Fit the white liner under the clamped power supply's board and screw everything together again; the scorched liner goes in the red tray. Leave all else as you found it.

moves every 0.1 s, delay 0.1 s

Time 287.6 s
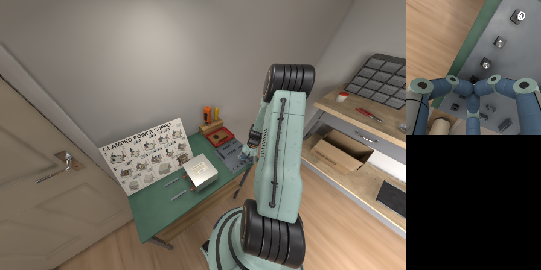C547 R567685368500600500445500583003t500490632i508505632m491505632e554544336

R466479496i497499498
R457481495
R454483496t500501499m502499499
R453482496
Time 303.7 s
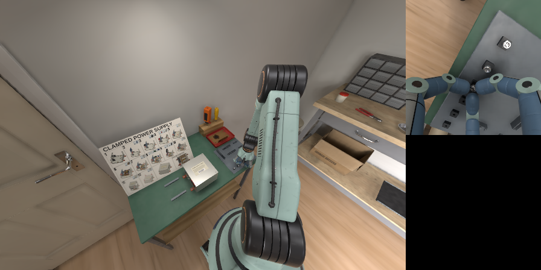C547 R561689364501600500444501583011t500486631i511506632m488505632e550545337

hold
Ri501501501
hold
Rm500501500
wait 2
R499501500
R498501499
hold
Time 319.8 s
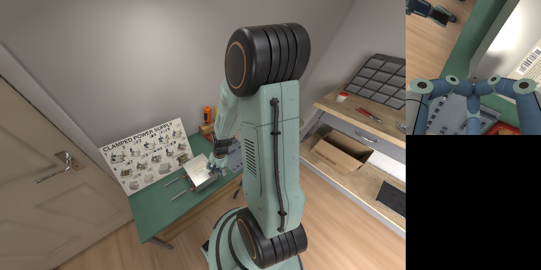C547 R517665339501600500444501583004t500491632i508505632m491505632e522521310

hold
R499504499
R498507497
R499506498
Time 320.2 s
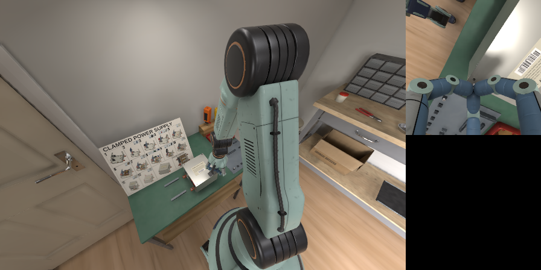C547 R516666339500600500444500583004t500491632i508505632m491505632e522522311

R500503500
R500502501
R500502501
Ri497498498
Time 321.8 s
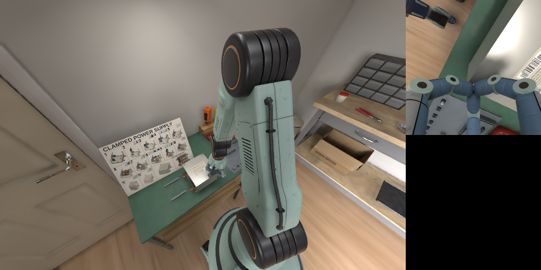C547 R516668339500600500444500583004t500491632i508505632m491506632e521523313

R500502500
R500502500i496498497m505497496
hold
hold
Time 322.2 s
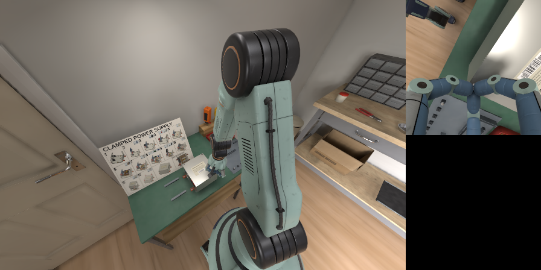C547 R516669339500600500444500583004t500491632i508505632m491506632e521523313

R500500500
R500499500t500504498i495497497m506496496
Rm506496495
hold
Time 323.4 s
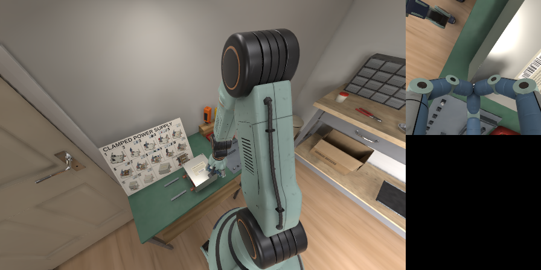C547 R516669339500600500444500583004t500491632i508505632m491505631e521524313

R499502500m505497496
R499502500
Ri495497496m505497497
Rm504498497
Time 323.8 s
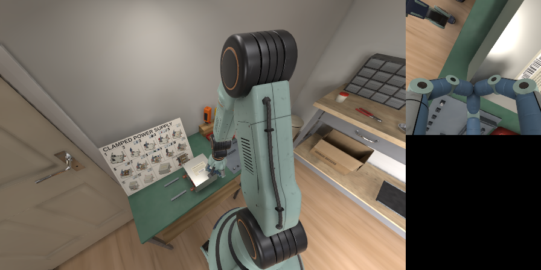C547 R516669339500600500444500583004t500491632i508505632m491505632e521524314

R501501501t500502499i496498497m504498498
Ri497498498m503498498
R500501500i496498497
Rt500503498i496497497m504498498
Ri495497496m504498497
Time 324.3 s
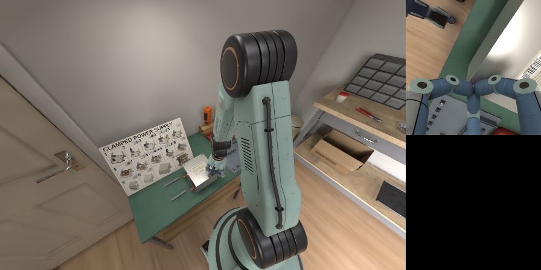C547 R516669339500600500444500583004t500491632i508505632m491505631e521524314

Rm505497497
hold
Ri496498497m504498497
Rt500501499i499499499m501499499
Rt500499500i501501500m499501500
Rt500496500i503502500m497502500
Rt500495500i504502500m496502500
Rm497501500
Rt500498501i502501501m498501501
Rt500499501
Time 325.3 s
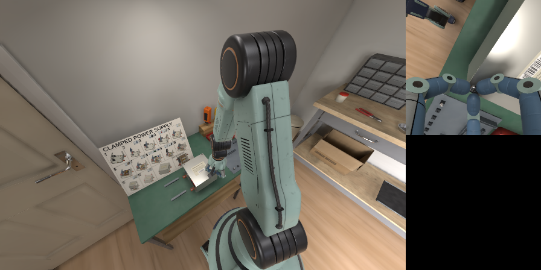C547 R516670339500600500444501583012t500486632i512507632m488507631e521524314

Rt500499501i501501501
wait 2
R500494500
R501489500
R501491500
R500497500
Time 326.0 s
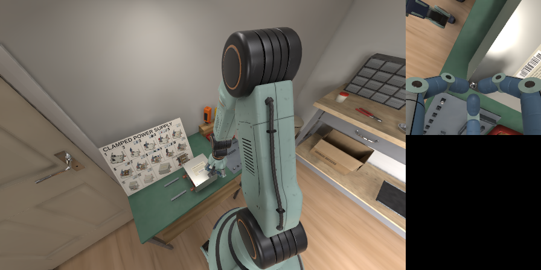C547 R516667339500600500444500583014t500485633i513508633m487507632e522523312

hold
hold
R514498508
R529498516
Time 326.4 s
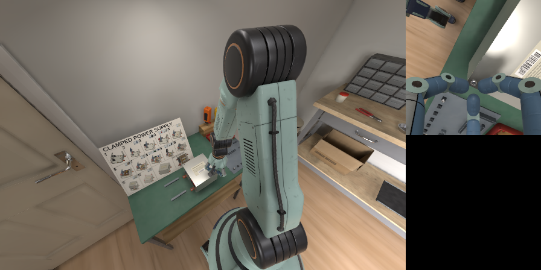C547 R516667339500600500444500583014t500485633i513508633m487507632e522522311

R541504522
R548514525
R547526524
R542535520
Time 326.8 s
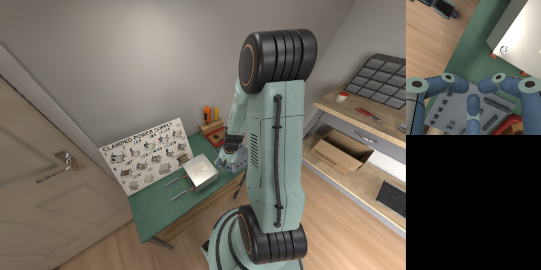C547 R532669348500600499444500583014t500485633i513508633m487507632e531525317

R530536515
R519531510
R509519505
hold
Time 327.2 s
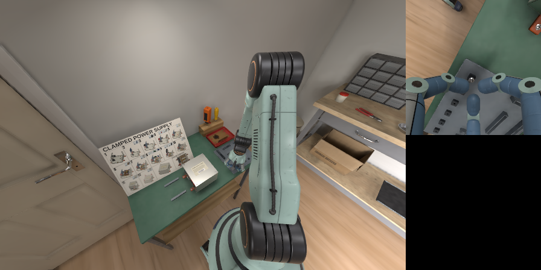C547 R546683354500600499444501583014t500485633i513508633m487507632e540537331

hold
hold
R500506500
R500512500
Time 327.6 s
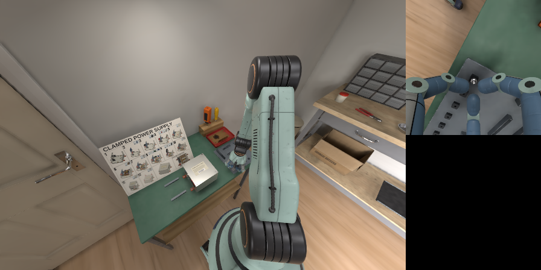C547 R547685355500600500444501583014t500485633i513508633m487507632e540538333

R500512500
R500508500
hold
R500501500
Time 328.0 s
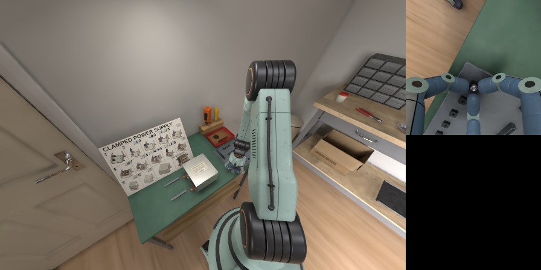C547 R547689355501600499444501583014t500485633i513508633m487507632e541542336

hold
hold
Rt500505500i496497500m504498501
hold
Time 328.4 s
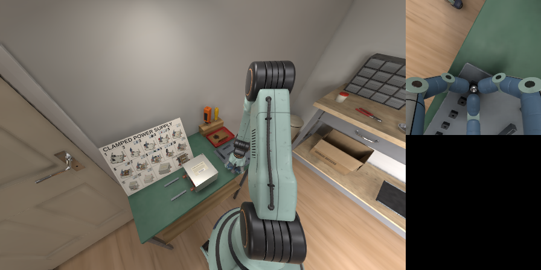C547 R547689355501600500444501583014t500485633i513508633m487507632e541542336

Rt500502500i498499500m502499500
Rt500502498i496498497m503498497
Rt500505497i493496495m506496495
Rt500507495i491495493m509495493
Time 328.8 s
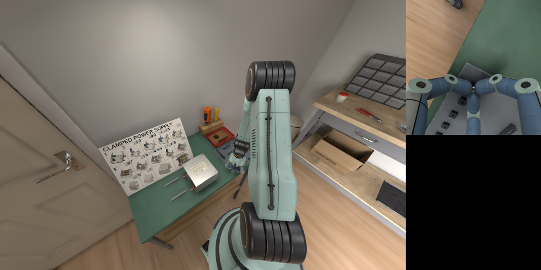C547 R547689355501600500444501583005t500489632i509505632m491505632e541542336

Rt500503498i495497497m504498497
Rt500503498m505497497
Rt500504498i494497496
Ri494496495m506497496
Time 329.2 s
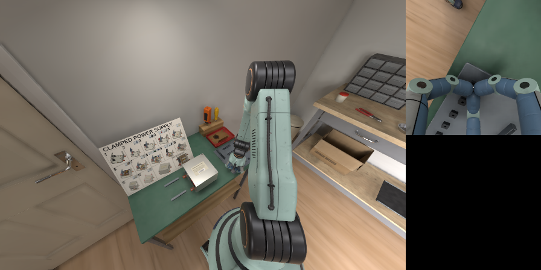C547 R547689355501600500444501583004t500490632i508505632m492505631e541542336

hold
Rt500505497i492496495m507496495
R500500500
hold
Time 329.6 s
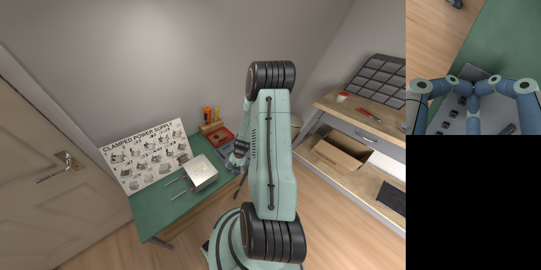C547 R547689355501600500444501583004t500490632i508505632m492505631e541542336

hold
hold
Ri493496495m507497496
Ri494496495
Rt500504497m506497496
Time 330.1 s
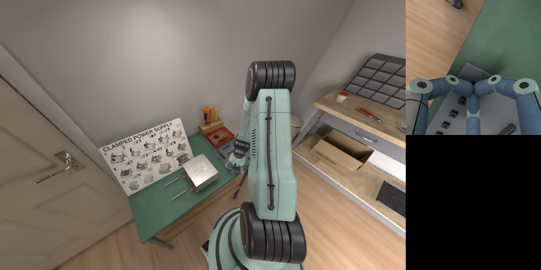C547 R547689355501600500444501583003t500490632i508505632m491505631e541542336

hold
R500500501i494497496m505497497
Ri495497496
R501500501
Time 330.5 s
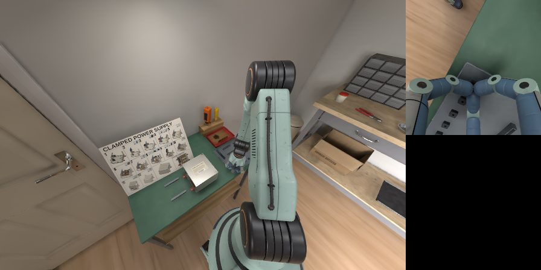C547 R547689355501600500444501583003t500490632i508505632m491505632e541542336

hold
Rt500503498m505498497
Ri496498497m504499497
Rt500502499i497498498m503499498
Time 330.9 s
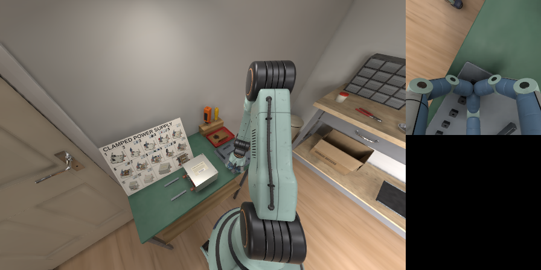C547 R547689355501600500444501583003t500490632i508505632m492505632e541542336

hold
hold
R500499500
hold
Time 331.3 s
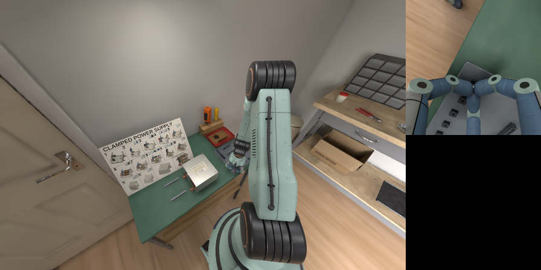C547 R547689355501600500444501583003t500490632i509505632m492505632e541542336

R500498500
R500496500
R500493500
R500492500
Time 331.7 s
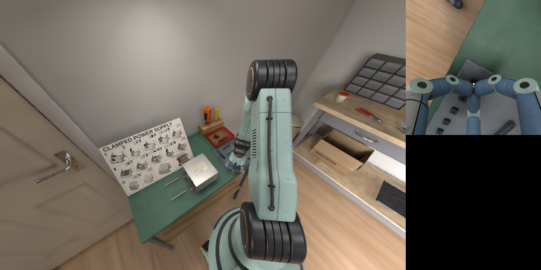C547 R547688355501600500444501583003t500490632i509505632m492505632e541541335

R500495499
hold
hold
hold
R493486497
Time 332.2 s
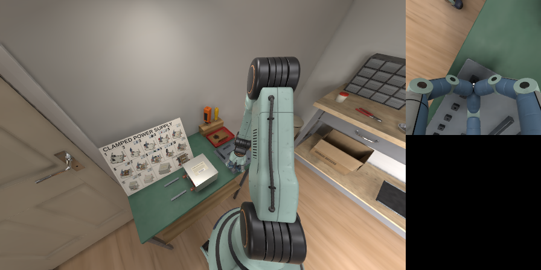C547 R547686355501600500444501583003t500490632i509505632m492505632e541539333

R486471493
R478464488i496498497
R470463485t500503498m504498497
R464467481
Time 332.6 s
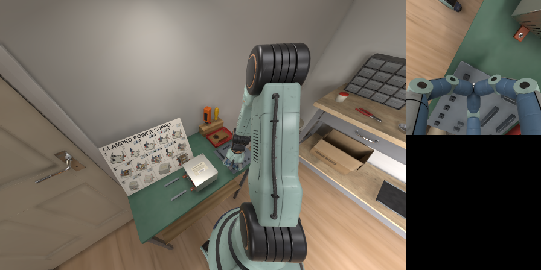C547 R540673351501600500444500583003t500490632i509505632m492505632e536531325

R460473478
R457484475
R455494473
R454499472
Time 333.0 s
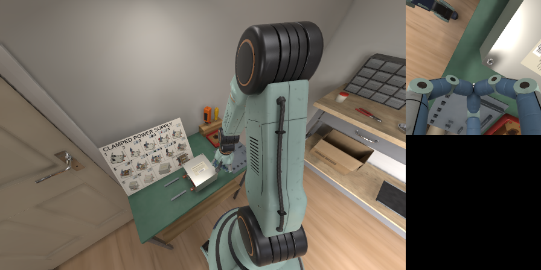C547 R522664341501600500445500583003t500490632i509505632m492505632e527521310

R455502472
R454504471
R455504471
R460503474
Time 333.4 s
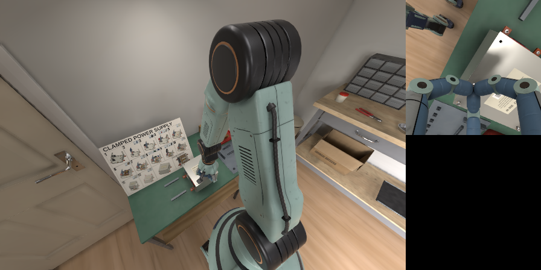C547 R502665329501600500444501583003t500490632i509505632m492505632e516520304

R467503479
R480502488
R493501496
hold
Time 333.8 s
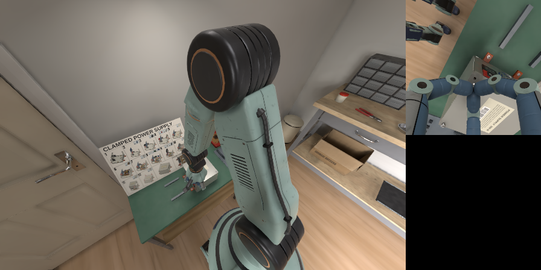C547 R491665322501600500445500583003t500490632i509505632m492505632e508520301

hold
R499504499
R498507498
R498506499
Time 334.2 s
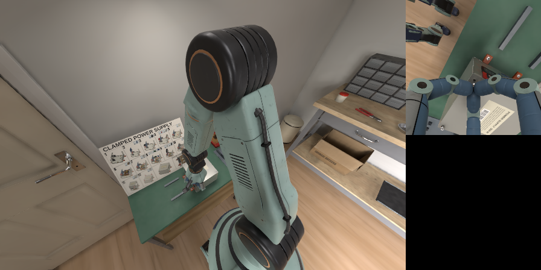C547 R490666321500600500444501583003t500490632i509505632m492505632e507521301

R499503501
R500502501
R501502501
hold
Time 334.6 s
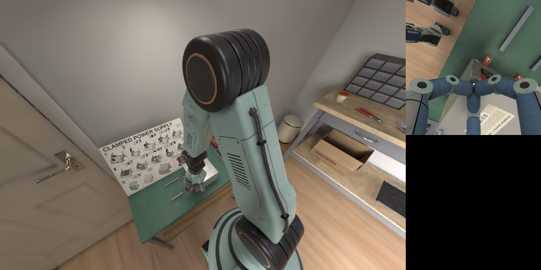C547 R490668322500600500444500583003t500490632i509505632m492505632e506522303

R500501500
R500502500
R500502500
hold
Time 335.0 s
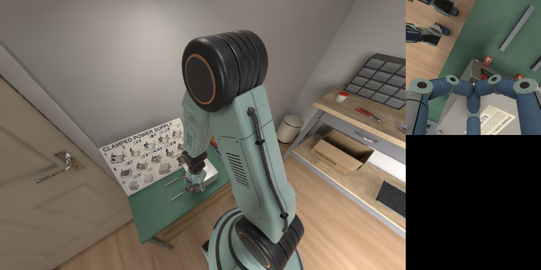C547 R490669322500600500444500583003t500490632i509505632m492505632e505523303

Ri495498497
Ri495497497m505497496
hold
hold
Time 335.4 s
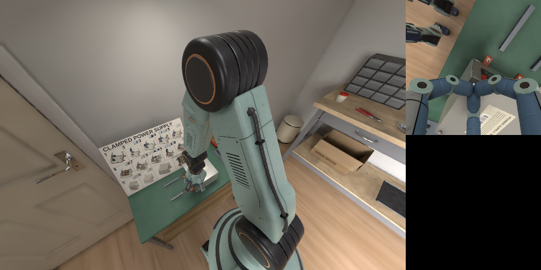C547 R490669322500600500444500583003t500490632i508505632m492505632e505523303

R500500500
R500499500
R500499499
hold
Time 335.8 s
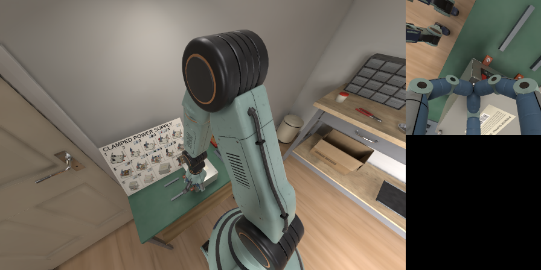C547 R490668322500600500444500583003t500490632i508505632m492505632e506523303

R500501499
R500502500i496498497m504498497
hold
hold
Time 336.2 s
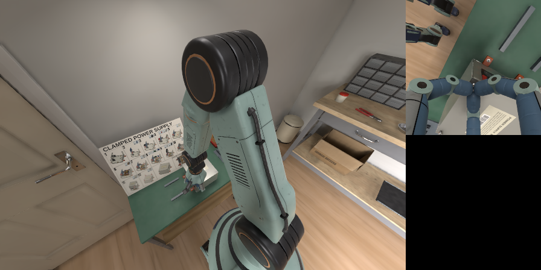C547 R490669321500600500444500583003t500490632i508505632m492505632e505523303

R500500500i495498497m505498497
R500499500
Rm505497496
hold
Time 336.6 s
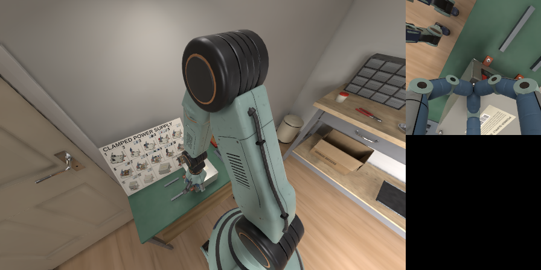C547 R490668321500600500444500583003t500490632i508505632m492505632e506522303

R501501501
R501502501
R500502500
Rm504498497
